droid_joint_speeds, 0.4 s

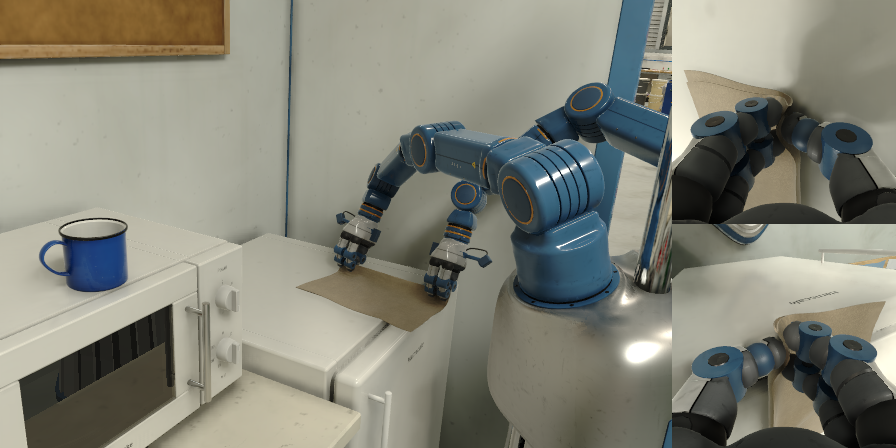R joints -6 76 22 88 -30 36 -82, 404 137 882, -25 34 -91, -54 73 42, 0, tips 0 -10 112, 15 9 114, -16 8 115. L joints 2 84 -14 38 -34 71 138, 604 289 881, -18 42 -89, 54 -72 -45, 0, tips 0 9 113, 15 -10 115, -16 -9 115. Torso joints 285. Camera -715 722 1426, 91 -27 -31, -27 -96 5

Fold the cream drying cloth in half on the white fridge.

[0.00, 0.00, 0.00, 0.00, 0.00, 0.00, 0.00, 0.78, 0.000, -0.045, 0.016, 0.000, 0.043, 0.011, -0.001, 0.046, 0.011, 0.00, 0.00, 0.00, 0.00, 0.00, 0.00, 0.00, 0.78, 0.000, 0.051, 0.015, 0.000, -0.043, 0.011, 0.002, -0.044, 0.009, 0.000]
